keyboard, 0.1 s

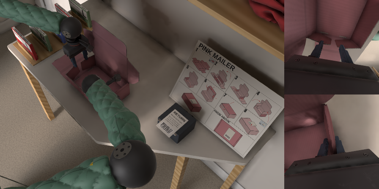R -124 1147 769, 33 89 32, 70 0 -71, 24. L -292 1097 944, 1 100 1, -72 1 -69, 52. Base. Camera 1185, 0 82 57, 100 0 0

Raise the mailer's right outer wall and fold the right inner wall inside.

R> f3 x4
